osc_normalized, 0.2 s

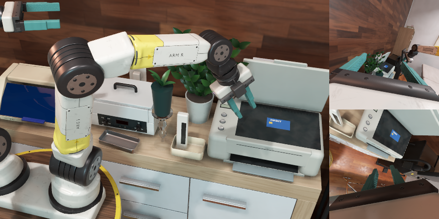R 311 -610 368, 26 -39 -88, 56 -68 47, 40. L 339 -21 583, 46 -89 -7, -89 -46 1, 110. Camera -625 -612 1103, 75 20 -63, 26 -97 0

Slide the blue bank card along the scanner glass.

[0.188, -0.123, -0.144, 0.172, -0.106, -0.111, 0.28, 0.002, -0.003, -0.001, 0.000, 0.000, 0.000, -1.00]
